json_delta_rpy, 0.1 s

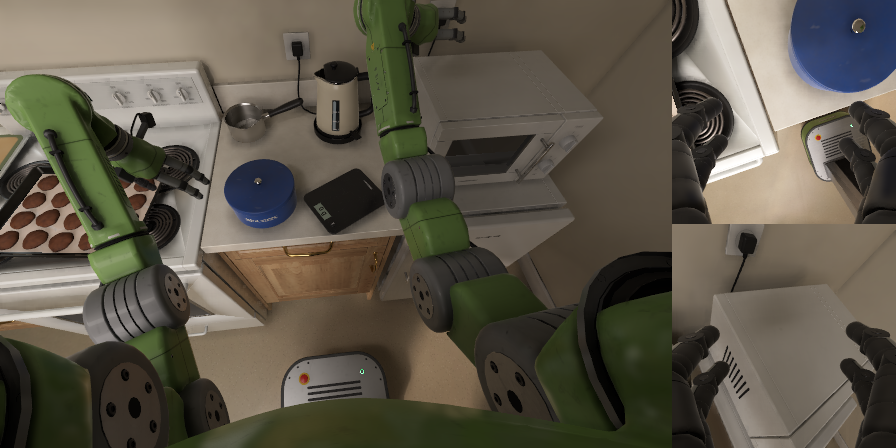R 783 -310 374, 57 -68 -46, -50 -74 46, 108, tips 18 -63 147, 18 61 148, -18 61 148, -18 -61 148. L 537 314 211, 23 -15 -96, -34 -94 6, 108, tips 18 63 148, 18 -61 147, -18 -61 147, -18 61 147. Camera 103 -7 693, 51 -5 -86, -10 -99 0

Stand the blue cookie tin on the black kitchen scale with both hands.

{"right": {"position": {"x": 13.2, "y": 4.3, "z": 26.9}, "rotation": {"roll": -4.4, "pitch": -7.8, "yaw": 3.4}, "grip": 0.82, "thumb": {"thumb_x": 0.0, "thumb_y": -10.1, "thumb_z": -1.5}, "index": {"index_x": 0.0, "index_y": 16.5, "index_z": -2.2}, "middle": {"middle_x": 0.0, "middle_y": 16.5, "middle_z": -2.2}, "ring": {"ring_x": 0.0, "ring_y": -17.2, "ring_z": -2.2}}, "left": {"position": {"x": 0.5, "y": -2.9, "z": -3.3}, "rotation": {"roll": -1.0, "pitch": -1.5, "yaw": -1.7}, "grip": 0.89}}
